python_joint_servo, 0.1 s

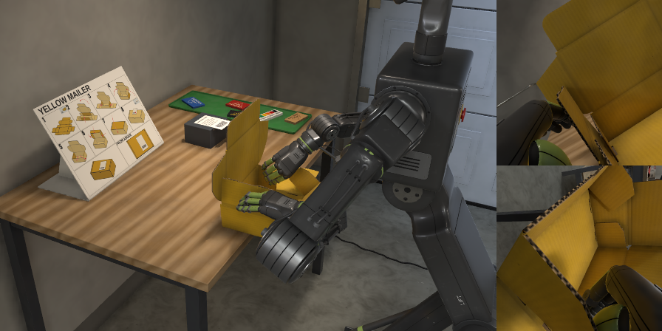R joints 13 41 -47 124 23 -51 -43, 408 -98 847, 68 -12 -73, 6 99 -10, 0, tips 13 37 124, 21 51 126, 3 47 124, -11 45 120, -28 49 109. L joints 38 59 -107 137 -51 -78 110, 332 148 883, 55 -18 -81, -82 6 -57, 96, tips 15 12 123, 21 -96 126, 4 -106 126, -13 -107 122, -28 -103 103. Torso joints 463. Base. Camera -104 1194 1655, 36 -80 -48, -91 -42 1
right.servo_j([0.230, 0.712, -0.819, 2.156, 0.398, -0.883, -0.752])
right.gripper.move(0.000)
right.move_thumb(0.013, 0.037, 0.124)
right.move_index(0.021, 0.051, 0.126)
right.move_middle(0.003, 0.047, 0.124)
right.move_ring(-0.011, 0.045, 0.120)
right.move_little(-0.028, 0.049, 0.109)
left.servo_j([0.658, 1.030, -1.859, 2.389, -0.882, -1.353, 1.912])
left.gripper.move(0.096)
left.move_thumb(0.015, 0.012, 0.123)
left.move_index(0.021, -0.096, 0.126)
left.move_middle(0.004, -0.106, 0.126)
left.move_ring(-0.013, -0.107, 0.122)
left.move_little(-0.028, -0.103, 0.103)
torso.move(0.463)
base.move(0.000, 0.000, 0.000)

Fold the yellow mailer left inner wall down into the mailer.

right.servo_j([0.313, 0.711, -0.847, 2.093, 0.577, -0.953, -0.774])
right.move_thumb(0.020, 0.073, 0.106)
right.move_index(0.018, 0.028, 0.115)
right.move_middle(0.005, 0.040, 0.120)
right.move_ring(-0.011, 0.043, 0.119)
left.servo_j([0.661, 1.030, -1.858, 2.389, -0.878, -1.350, 1.910])
left.move_index(0.021, -0.096, 0.127)
left.move_little(-0.028, -0.104, 0.102)
